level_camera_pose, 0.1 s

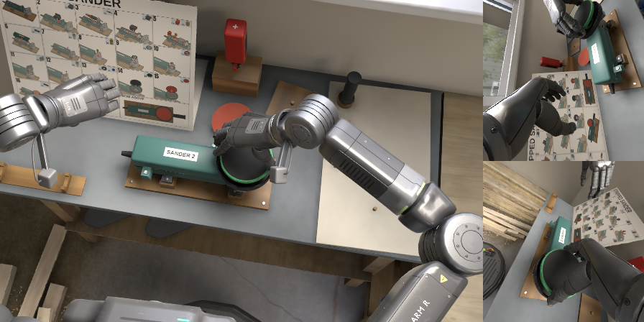R 11 1000 392, -3 100 -8, -93 1 37, 96, tips 14 -14 122, 22 106 124, 4 101 126, -12 98 122, -28 96 106. L -280 921 465, -17 86 47, -94 0 -35, 63, tips 15 -8 124, 21 -86 126, 4 -86 126, -12 -86 121, -28 -88 109. Base. Camera 1143, 0 93 36, 100 0 0
R503750348497600492407501537096t500500500i500500500m500500500r500500500l500500500 L430730366483586547406500465063t500500500i500500500m500500500r500500500l500500500 B500500500

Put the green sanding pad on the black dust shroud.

R503751348497600491407500537087t500541505i497478504m501487500r501496501l500502500
